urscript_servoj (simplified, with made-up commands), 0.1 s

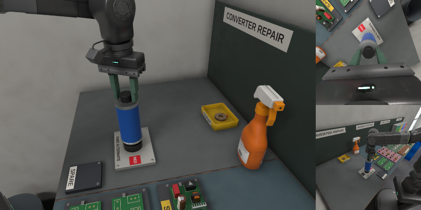R joints 5 23 80 0 76 -25, 516 -106 1136, 0 0 -100, -34 94 0, 44. Torso joints 498. Base. Camera 212 -501 1434, 61 56 -56, 66 -75 -4
servoj([0.0902, 0.4067, 1.4002, 0.0029, 1.3330, -0.4394])
rq_move(154)
set_torso([0.498])
set_base([0.000, 0.000, 0.0000])

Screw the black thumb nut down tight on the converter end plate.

servoj([0.0869, 0.4074, 1.4019, -0.0024, 1.3316, -0.9246])
